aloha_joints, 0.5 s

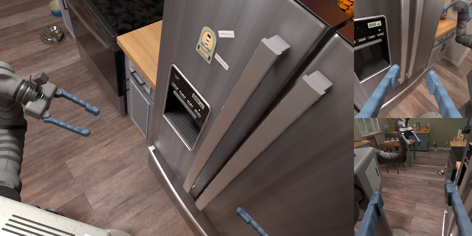R joints 20 61 43 122 -72 114 -61, 270 -306 1314, 15 95 -29, 99 -12 11, 124. L joints 53 42 9 132 -106 117 -36, 358 173 1292, 26 -87 -42, -96 -26 -6, 55. Camera 102 -156 1992, 50 14 -86, 48 -87 13
[0.923, 0.731, 0.162, 2.299, -1.842, 2.034, -0.625, 0.44, 0.357, 1.065, 0.753, 2.124, -1.260, 1.994, -1.063, 1.00]

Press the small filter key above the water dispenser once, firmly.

[1.058, 0.609, -0.305, 2.374, -2.383, 1.910, -0.222, 0.00, 0.356, 1.064, 0.754, 2.124, -1.260, 1.994, -1.064, 1.00]
